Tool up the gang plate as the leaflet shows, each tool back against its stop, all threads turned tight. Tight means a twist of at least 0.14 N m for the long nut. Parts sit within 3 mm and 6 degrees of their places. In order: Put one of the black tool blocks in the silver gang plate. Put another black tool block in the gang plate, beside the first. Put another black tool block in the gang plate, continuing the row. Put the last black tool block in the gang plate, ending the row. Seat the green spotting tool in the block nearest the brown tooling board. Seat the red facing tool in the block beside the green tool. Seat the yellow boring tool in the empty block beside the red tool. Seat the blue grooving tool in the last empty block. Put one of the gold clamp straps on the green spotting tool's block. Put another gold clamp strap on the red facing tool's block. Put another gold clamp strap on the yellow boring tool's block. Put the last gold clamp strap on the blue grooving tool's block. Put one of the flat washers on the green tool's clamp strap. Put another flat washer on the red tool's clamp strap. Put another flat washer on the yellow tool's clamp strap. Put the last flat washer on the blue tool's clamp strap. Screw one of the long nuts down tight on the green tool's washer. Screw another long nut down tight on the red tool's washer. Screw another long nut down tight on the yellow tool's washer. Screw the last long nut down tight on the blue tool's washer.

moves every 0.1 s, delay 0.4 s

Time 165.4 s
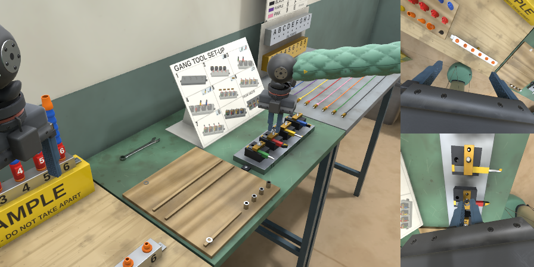C532 R561655501500600500590500457014e678575459 L436591349500600500539500592110e437554224

R500502499
R500502499
hold
hold
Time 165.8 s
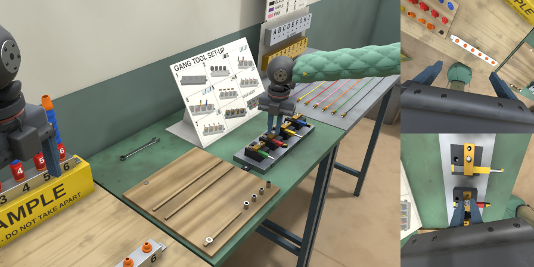C532 R561657501500600500590500457014e678575459 L436591349500600500539500592110e437554224

R501498498500500500510
hold
hold
hold
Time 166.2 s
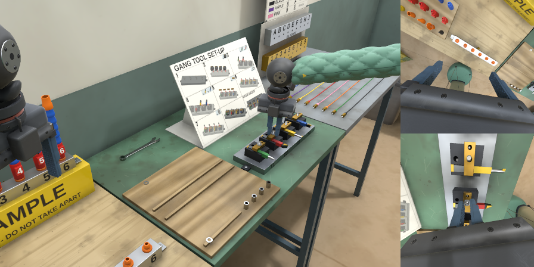C532 R561658501500600500590500457014e678576459 L436591349500600500539500592110e437554224

hold
R501494499
R501490499
R499485498
R496483497501501500500
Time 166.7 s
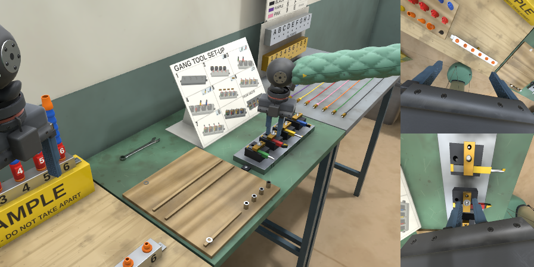C532 R561658501500600500590500457024e678576459 L436591349500600500539500592110e437554224

R486488492
R474494486500502500504
R460498480500503500500
R451499476500504500500
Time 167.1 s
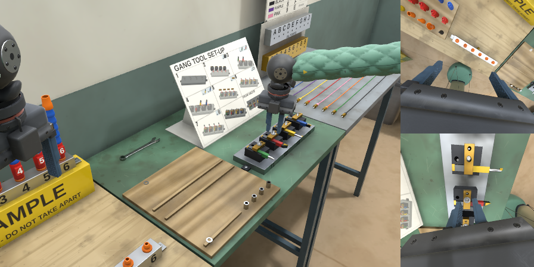C532 R560654501500600500590500457024e678575459 L436591349500600500539500592110e437554224

R446499473500504500500
R446498473500504500500
R444498471500504500500
R444497471500504500500e441541514
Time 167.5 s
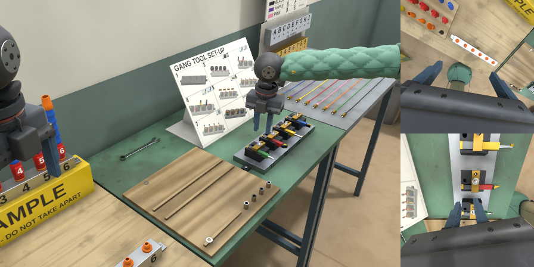C532 R547652495500600500589500454028e671581463 L436591349500600500539500592110e437554224

R444498472500504501500
R445498473501504501500
R446499473501504500500
R445498472500504500500
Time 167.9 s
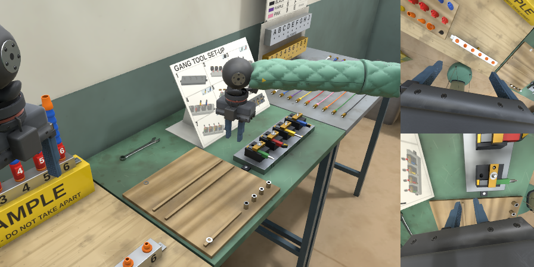C532 R523652484501600500586499449028e652598470 L436591349500600500539500592110e437554224

R444498472500504500500
R445500472500504500500
R445506472500505500500
R447513473501505501500e439520489
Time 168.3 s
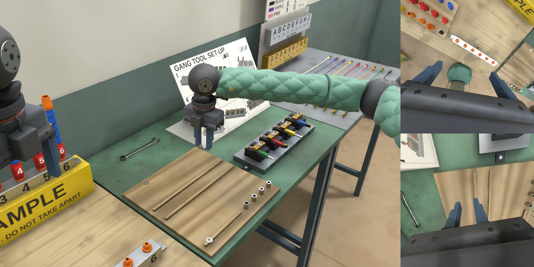C532 R499652473500600500583500444028e628611473 L436591349500600500539500592110e437554224

R452522475501503501500e447520487
R461525480501502501500e456518487
R475521486500502500500
R487512493
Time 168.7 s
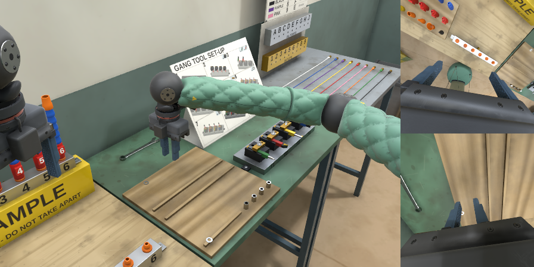C532 R475655461501600499578499438028e602621472 L436591349500600500539500592110e437554224

R496504497
R500500498
hold
hold
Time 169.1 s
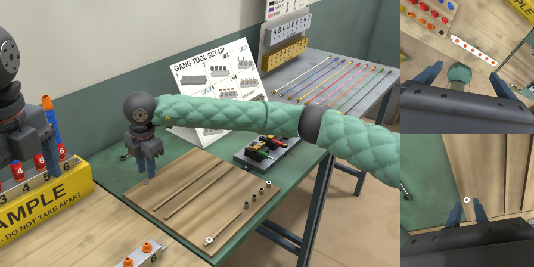C532 R461664454501600500576499435028e586628467 L436591349500600500539500592110e437554224

R500504499
R501510499
R501513499
R501511499
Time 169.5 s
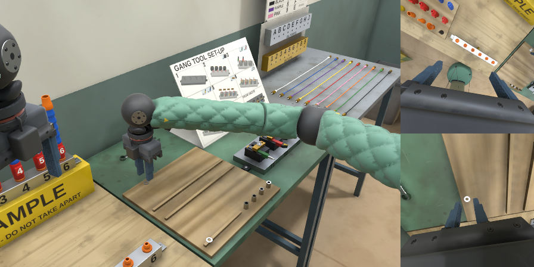C532 R460665454501600500576500435028e584628467 L436591349500600500539500592110e437554224

R500507498
R500503498
hold
R501500499500500500484
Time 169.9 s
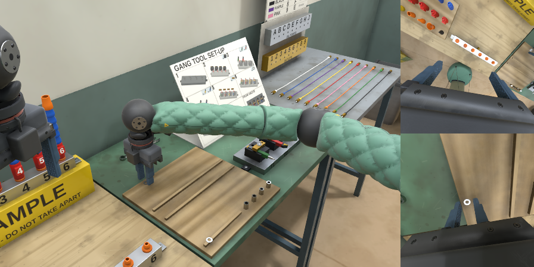C532 R460670454501600500576499435028e585630467 L436591349500600500539500592110e437554224

hold
hold
hold
hold
hold
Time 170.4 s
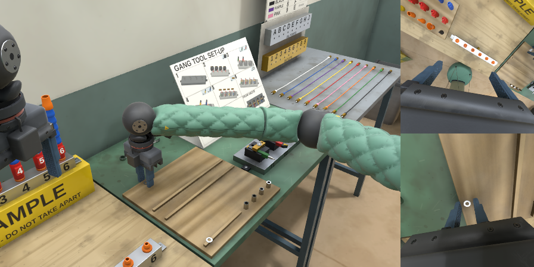C532 R460671454500600500576500435028e585631466 L436591349500600500539500592110e437554224

R501495499
R501489499
R503474500
R508461503
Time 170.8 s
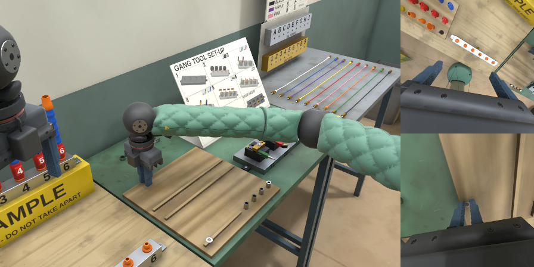C532 R460671454500600500576500435014e585631466 L436591349500600500539500592110e437554224

R520457509
R532464516
R543476523
R550489526
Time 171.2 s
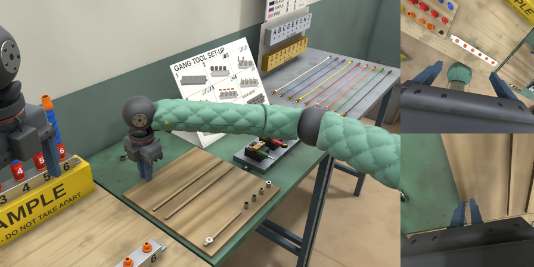C532 R461665454500600500576500435014e585629467 L436591350500600500539500592110e437554224

R552496528
R552498528
R552499528
R554498529
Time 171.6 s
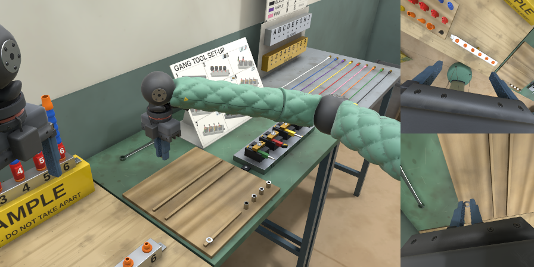C532 R476653463500600500576500435014e597622471 L436591349500600500539500592110e437554224

R554498528
R554498528
R553498528
R554498529
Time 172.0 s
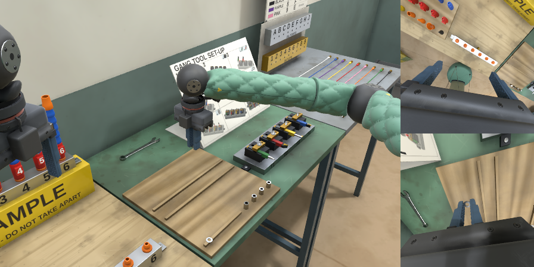C532 R498653475500600500576500435014e621615473 L436591349500600500539500592110e437554224

R554498529
R553497528
R554498529
R554498529
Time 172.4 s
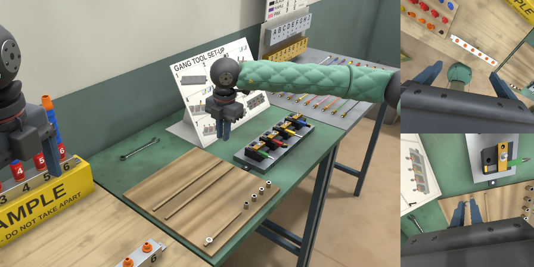C532 R521653488500600500576500435014e644604472 L436591349500600500539500592110e437554223

R553498528
R553497528e527477486
R552498527e523482487
R548498525
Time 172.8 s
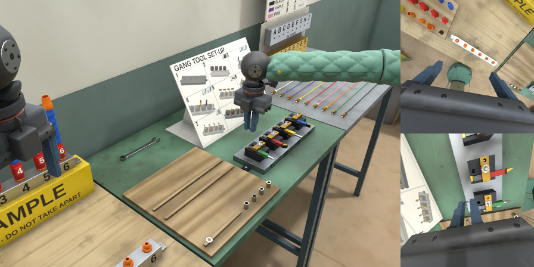C532 R543653500500600500576500435014e663588467 L436591349500600500539500592110e437554223

R537499519
R526501513
R513501506
R505501501
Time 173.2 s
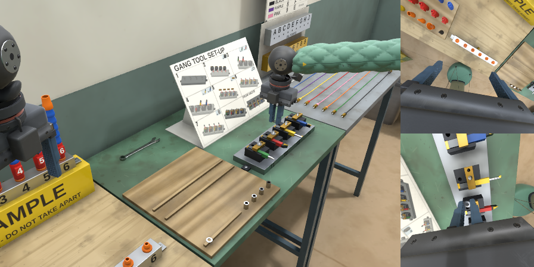C532 R566652513500600500576500435014e677576459 L436591349500600500539500592110e437554223

hold
hold
hold
hold
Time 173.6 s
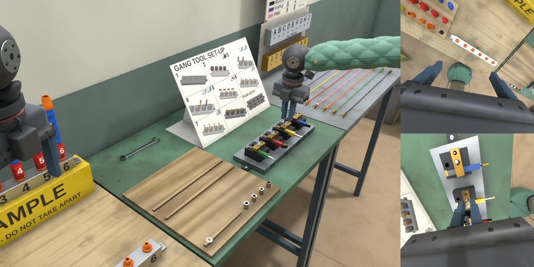C532 R575653518500600500576500435014e682570456 L436591349500600500539500592110e437554223

R500502499
R500505499
R500505499
R500503499
R500502499
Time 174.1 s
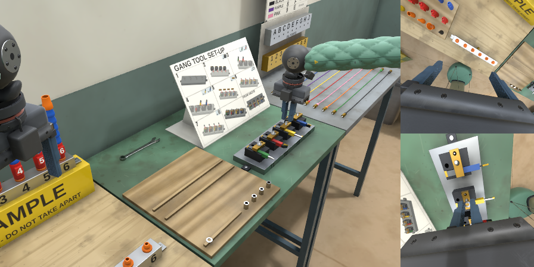C532 R575654518500600500576500435014e683570455 L436591349500600500539500592110e437554224

R501502498
R501502498
R501503498
hold
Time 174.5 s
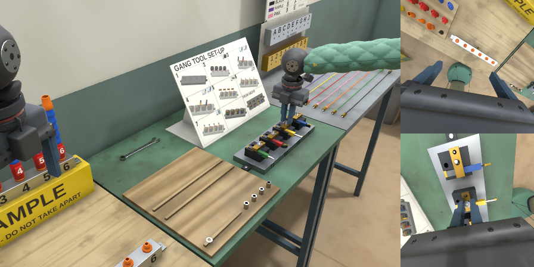C532 R575656518500600500576500435014e682571456 L436591349500600500539500592110e437554224

hold
hold
R501498499500500500510
hold
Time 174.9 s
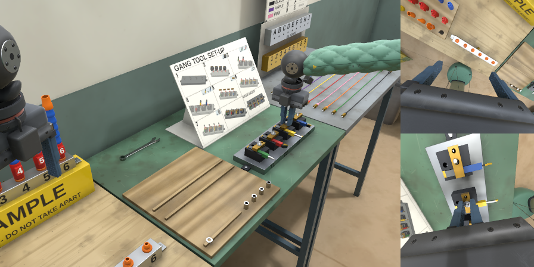C532 R575658518500600500576500435014e682571456 L436591349500600500539500592110e437554223

hold
hold
R500496498
R500492498
R500487498
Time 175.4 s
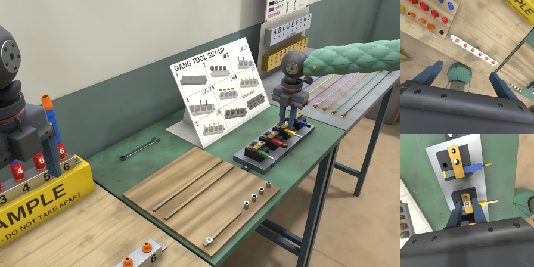C532 R575658518500600500576500435024e682571456 L436591349500600500539500592110e437554223

R500483497500499500500
R496485490500494500500
R489491480500485500500
R482496467500476500504
R475498455500467500500e491511507
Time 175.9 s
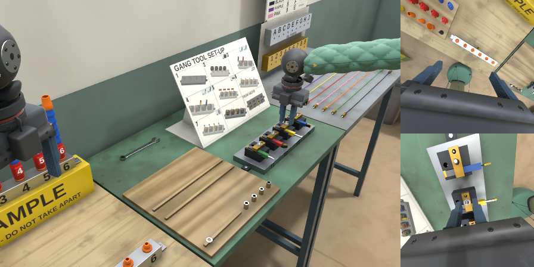C532 R575656518500600500576500435024e682570456 L436591349500600500539500592110e437554224

R472498449500462500500e491516508
R469498445500459501500
R469498444500459501500
R470498445500460500500
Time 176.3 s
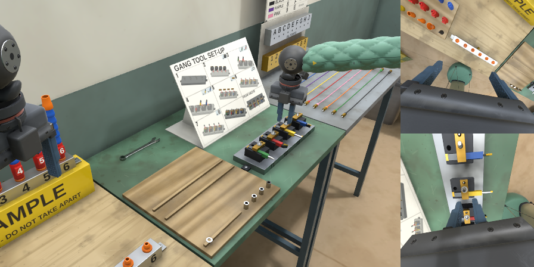C532 R570652510500600500588500452028e682570456 L436591349500600500539500592110e437554223

R470499445500459500500
R470499445500459500500
R469499444499459500500
R469498445499460500500
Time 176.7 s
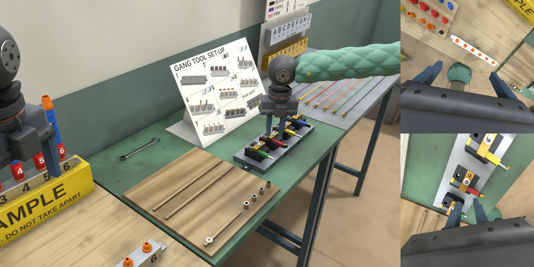C532 R557652488500600501600500508028e679574458 L436591349500600500539500592110e437554224

R470498446499461500500
R470499445500460500500
R470499445500459500500
R470498445500459500500e447539513
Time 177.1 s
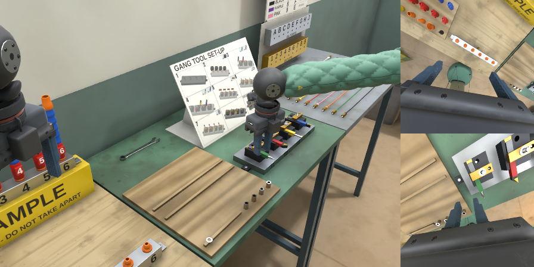C532 R544652465500600501577500564028e670583464 L436591349500600500539500592110e437554224

R470498446500460500500
R469498445499460500500
R470502445499460500500
R470506444500459500500
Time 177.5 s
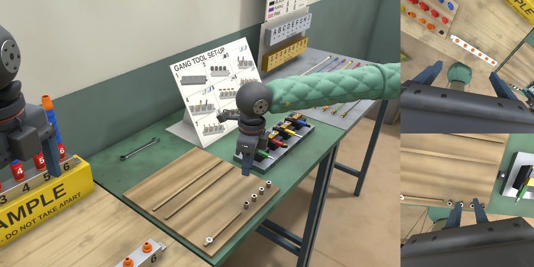C532 R531652442500600500527500596028e654597470 L436591349500600500539500592110e437554224

R473513449500463500500
R475521455500468500500
R482522465499475500500
R490516479499485501500
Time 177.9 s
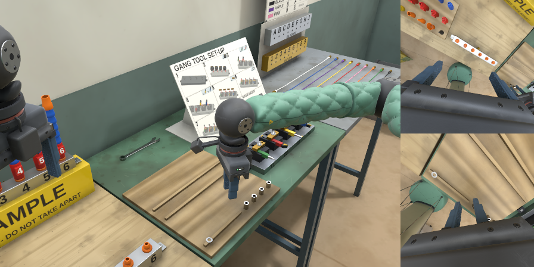C532 R517653419500600500468500595028e630612473 L436591349500600500539500592110e437554224

R497507491500494501500
R500501497
hold
R500499499500500500500
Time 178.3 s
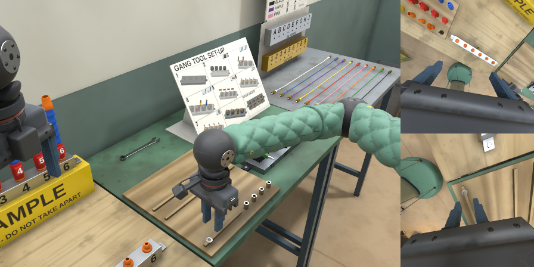C532 R507661401501600500428501569028e609626471 L436591349500600500539500592110e437554224

hold
R500502499
R500507499
R501512499e499503499
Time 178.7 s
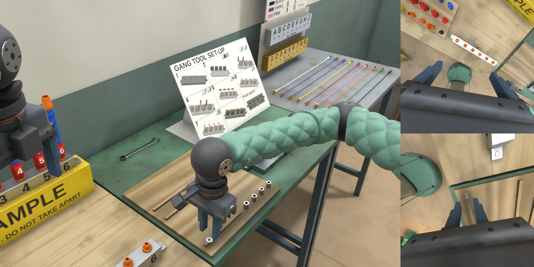C532 R506663398500600500424500565028e607627471 L436591349500600500539500592110e437554224

R501513498
R501510499
R500506499
hold
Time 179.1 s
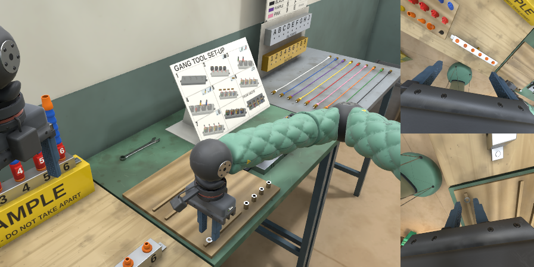C532 R505665399500600500424500565028e607628470 L436591349500600500539500592110e437554224

R501499498
R501499498500500500484
hold
hold
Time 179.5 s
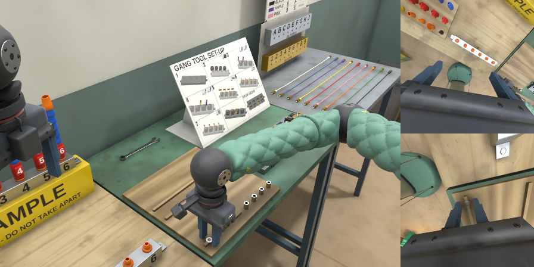C532 R506670399500600500424500565028e608629470 L436591349500600500539500592110e437554224

hold
hold
hold
R501493499
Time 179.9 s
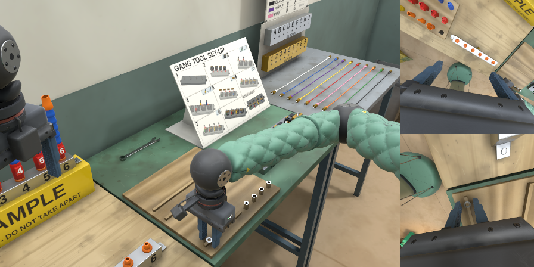C532 R506670398500600500424500565019e608629470 L436591349500600500539500592110e437554224

R501487499
R502474502
R505463506
R512462518
R519468530
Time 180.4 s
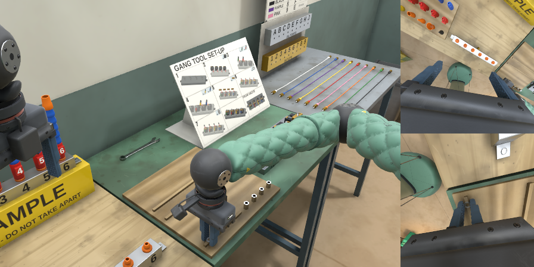C532 R506669398500600500424500565015e608629470 L436591349500600500539500592110e437554224

R526482540
R531492548
R533498552
R533498552
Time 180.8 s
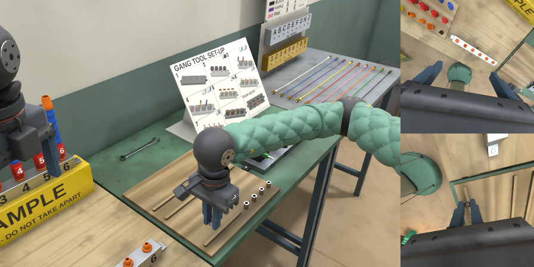C532 R508657402500600500424500565015e611623472 L436591349500600500539500592110e437554224

R532498551
R531498550
R532498551
R532498550
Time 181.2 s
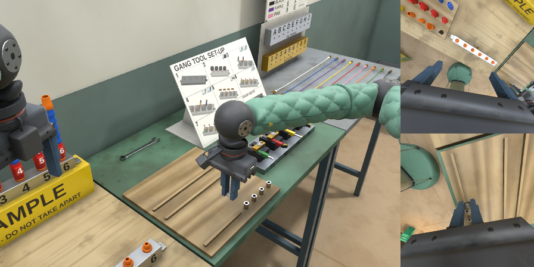C532 R520652422500600499424500565015e635609473 L436591349500600500539500592110e437554224

R533498552
R533498552
R532498551e525480488
R532498552
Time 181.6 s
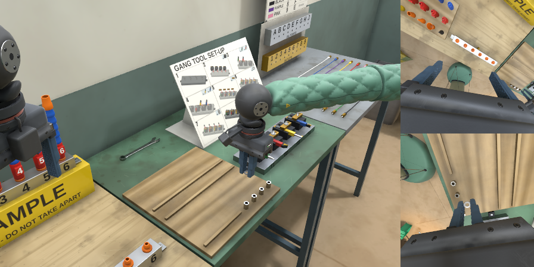C532 R533652444500600499424500565015e658594469 L436591349500600500539500592110e437554224

R532498551
R533499550
R532498550
R532498551e508496495
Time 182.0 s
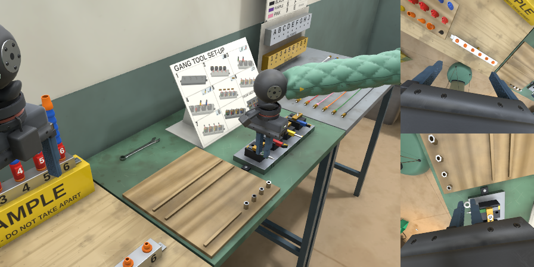C532 R547652467500600499424500565015e673580462 L436591349500600500539500592110e437554224

R532498550
R532498550
R532498550
R531498549
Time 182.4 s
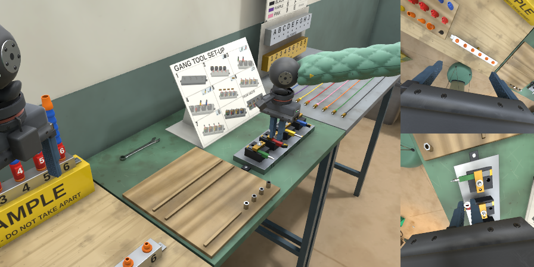C532 R561652489500600499424500565015e682572456 L436591349500600500539500592110e437554224

R531498549
R530498546e493509506
R523500536e493510506
R515501524e491509507
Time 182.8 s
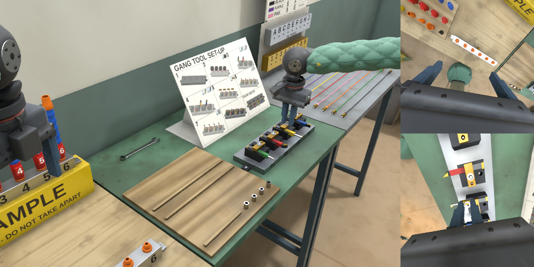C532 R575652511500600499424500565015e685569454 L436591349500600500539500592110e437554224

R508501511e491508507
R503500503e494508505
hold
hold
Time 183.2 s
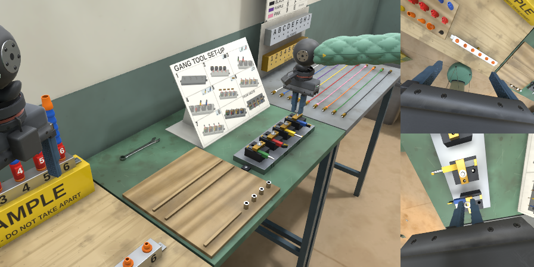C532 R587653530500600499424500565015e685570454 L436591349500600500539500592110e437554223

hold
R500502499
R500505499
R500505499
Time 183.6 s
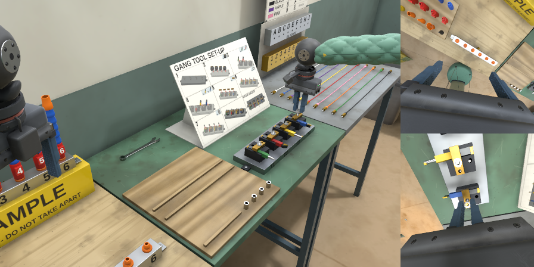C532 R589654534500600499424500565015e685570454 L436591349500600500539500592110e437554223

R501502499
R501501498
R501501498
R501502498
